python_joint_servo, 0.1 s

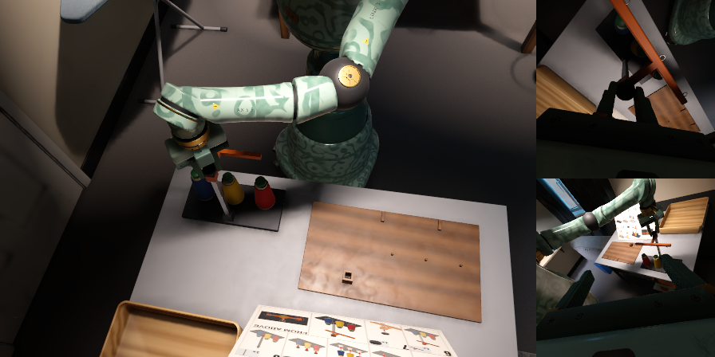R joints 60 47 -37 119 -92 74 -30, 401 -72 516, 7 91 -40, 96 -18 -23, 110. L joints 69 32 -58 68 106 -123 153, 562 276 270, 0 1 -100, -99 14 0, 29. Torso joints 464. Base. Camera 639 762 1020, -19 -45 -87, -83 55 -10
right.servo_j([1.042, 0.812, -0.647, 2.079, -1.604, 1.288, -0.522])
right.gripper.move(0.110)
left.servo_j([1.201, 0.557, -1.016, 1.184, 1.853, -2.145, 2.670])
left.gripper.move(0.029)
torso.move(0.464)
base.move(0.000, 0.000, 0.000)

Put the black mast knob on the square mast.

left.servo_j([1.189, 0.539, -0.989, 1.169, 1.848, -2.179, 2.295])
left.gripper.move(0.019)
